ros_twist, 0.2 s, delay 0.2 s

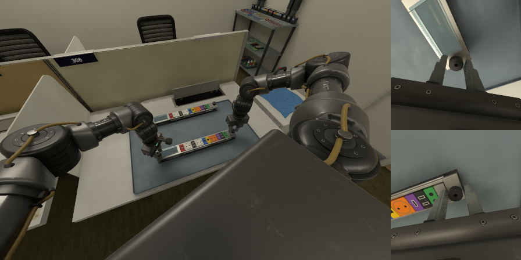R 356 -505 65, 0 0 -100, -39 -92 0, 33. L 482 -71 65, 0 -1 -100, -56 83 0, 33. Base. Head -36 53. Camera 110 -44 687, 49 -36 -80, -59 -81 0

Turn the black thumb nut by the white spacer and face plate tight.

right_twist: {linear: {x: 0.001, y: -0.001, z: -0.001}, angular: {x: 0.04, y: -0.03, z: 1.98}}
right_gripper: {position: 0.033}
left_twist: {linear: {x: 0.001, y: 0.000, z: 0.002}, angular: {x: 0.00, y: 0.00, z: 1.98}}
left_gripper: {position: 0.033}
cmd_vel: {linear: {x: 0.000, y: 0.000}, angular: {z: 0.00}}
head: {pan: 0.00, tilt: 0.00}
